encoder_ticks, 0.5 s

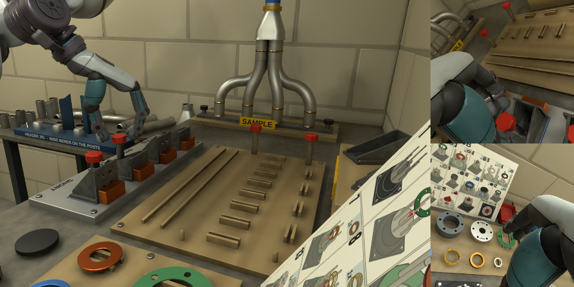R joints 137 34 -72 101 71 -97 63, 774 -60 322, 0 0 -100, 100 -1 0, 119, tips 21 -14 152, 30 130 154, 6 130 155. L joints 1 133 30 132 85 -87 140, 583 337 99, 0 0 -100, -30 -95 0, 35, tips 21 -30 153, 34 -86 154, 9 -86 154. Torso joints 323. Base. Camera 1164 32 295, -66 68 -33, 71 70 2
3603,2438,1227,3192,2853,943,2760,119,21,-14,152,30,130,154,6,130,155,2056,3563,2390,3549,3012,1061,3641,35,21,-30,153,34,-86,154,9,-86,154,323,0,0,2048

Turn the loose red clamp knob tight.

3603,2437,1227,3191,2853,943,2760,119,21,-14,152,30,130,154,6,130,155,2050,3564,2388,3550,3006,1064,3647,24,21,-34,153,34,-78,154,9,-78,154,323,0,0,2048
